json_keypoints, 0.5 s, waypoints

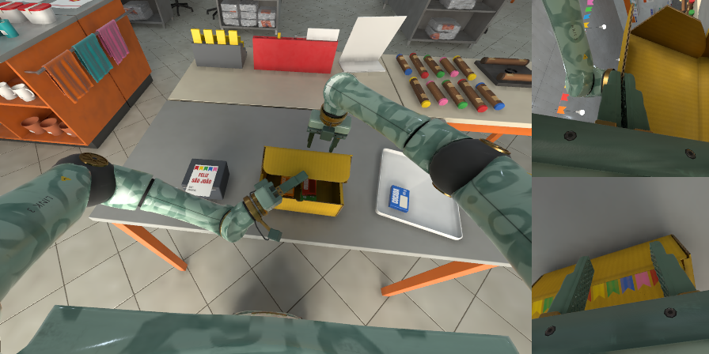R 617 -144 120, 12 2 -99, -20 -98 -4, 60. L 440 -68 184, 51 -81 27, 42 -4 -91, 2. Base. Camera 127 4 604, 59 3 -81, 6 -100 0
{"right": {"points": [603.5, -146.9, 238.9, 625.5, -105.2, 121.5, 609.2, -183.6, 118.0]}, "left": {"points": [378.2, 29.8, 151.7, 444.7, -68.1, 174.4, 435.3, -67.3, 194.6]}, "base": [0.0, 0.0, 0.000]}

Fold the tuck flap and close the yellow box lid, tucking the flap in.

{"right": {"points": [604.7, -127.4, 197.8, 614.9, -88.7, 77.7, 610.2, -168.7, 78.3]}, "left": {"points": [386.2, 29.4, 139.7, 449.0, -68.4, 171.0, 438.7, -67.6, 188.1]}, "base": [0.2, -0.1, 0.000]}
